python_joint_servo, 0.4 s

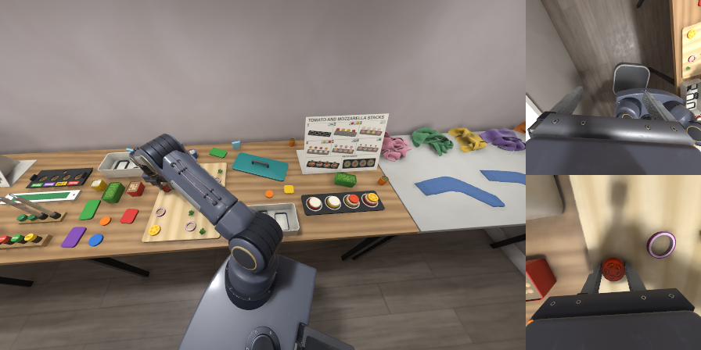R joints 10 66 -20 51 -1 58 53, 619 -372 790, 0 0 -100, -93 -36 0, 43. L joints 68 -14 65 81 -8 103 -5, 335 271 1249, 0 0 -100, 0 -100 0, 110. Torso joints 517. Base. Head -70 52. Camera -2 -71 1523, 21 -58 -79, -94 -34 0
right.servo_j([0.169, 1.149, -0.342, 0.894, -0.025, 1.017, 0.922])
right.gripper.move(0.043)
left.servo_j([1.186, -0.238, 1.140, 1.420, -0.137, 1.800, -0.087])
left.gripper.move(0.110)
torso.move(0.517)
base.move(0.000, 0.000, 0.000)
head.move(-1.224, 0.907)

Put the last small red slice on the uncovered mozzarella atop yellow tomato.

right.servo_j([0.155, 1.101, -0.346, 0.931, -0.029, 1.030, 0.920])
right.gripper.move(0.042)
left.servo_j([1.185, -0.239, 1.138, 1.421, -0.136, 1.800, -0.088])
head.move(-1.222, 0.906)
